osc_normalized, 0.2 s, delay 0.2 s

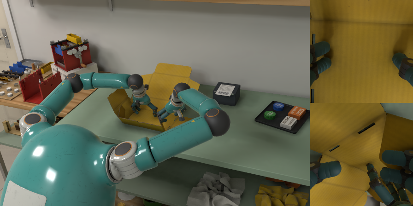R 562 -132 62, 31 46 -84, -84 55 -1, 45, tips 0 -32 129, 12 31 131, -12 30 130. L 609 31 22, 37 8 -92, 8 -100 -5, 80, tips 0 50 145, 12 -47 146, -12 -48 146. Base. Camera -652 -838 942, 73 47 -49, 51 -86 -7

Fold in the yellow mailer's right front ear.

[0.060, -0.153, -0.022, 0.101, -0.051, 0.086, 0.28, 0.000, 0.000, 0.000, 0.000, 0.000, 0.000, 0.000, 0.000, 0.000, 0.000, 0.000, 0.000, 0.000, 0.000, 0.000, -0.31, 0.000, 0.000, 0.006, 0.000, 0.000, 0.000, 0.000, 0.000, 0.000, 0.000, 0.000, 0.000]
